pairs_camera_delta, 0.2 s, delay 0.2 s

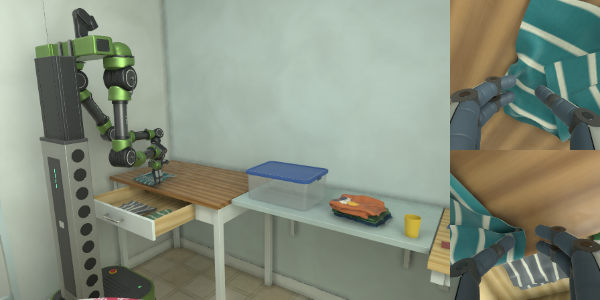R -426 194 2050, 1 95 30, 53 25 -81, 26, tips 0 -22 145, 12 21 147, -12 21 147. L -468 123 2295, 12 94 31, -21 33 -92, 24, tips 0 21 145, 12 -20 147, -12 -20 146. Base. Camera 1400, -2 -98 -20

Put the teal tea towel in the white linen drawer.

R: position x=+0 y=+10 z=+2 grip=-1 thumb thumb_x=+0 thumb_y=+0 thumb_z=+0 index index_x=+0 index_y=-1 index_z=+0 middle middle_x=+0 middle_y=+0 middle_z=+0 | L: position x=+3 y=+8 z=-32 rotation rx=-5.8 ry=-13.9 rz=-2.9 grip=+1 thumb thumb_x=+0 thumb_y=+0 thumb_z=+0 index index_x=+0 index_y=-1 index_z=+0 middle middle_x=+0 middle_y=-1 middle_z=+1 | base forward=+0 left=+0 turn_left=+0.0
